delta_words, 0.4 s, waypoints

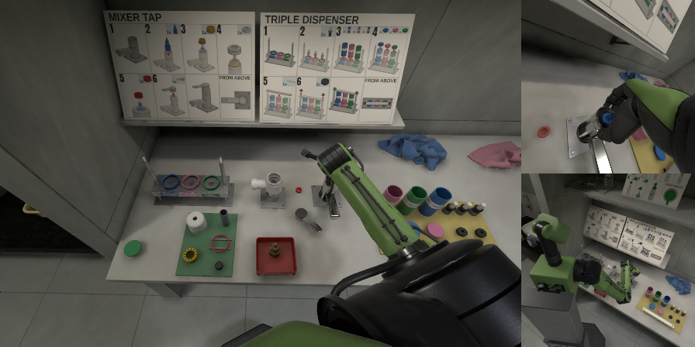R 240 667 489, 0 100 0, 65 0 76, 41, tips 15 19 124, 25 75 125, 6 75 125, -10 44 56. Base. Head -25 53. Camera 787, 0 80 60, 100 0 0

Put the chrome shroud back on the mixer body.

R down 17 near 1 ccw 2 close 15t505544482i496477494m499478492r500500500 B500500500
